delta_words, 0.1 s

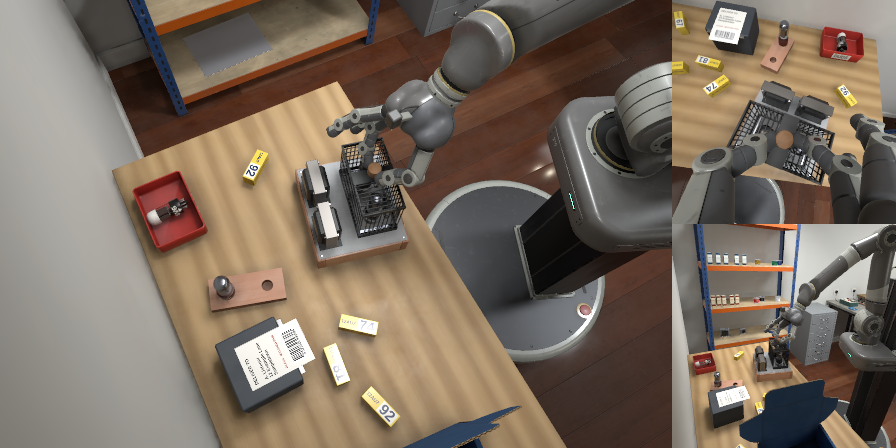R 105 763 425, -46 85 -26, -54 -4 84, 16, tips 0 -20 173, 30 95 176, 0 19 177, -30 94 176. Base. Camera 943, 4 92 38, 100 -4 0

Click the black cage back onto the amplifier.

R down 16 tipaway 1 tipright 1 close 15t500531485i500500500m500451469r500501500 B500500500
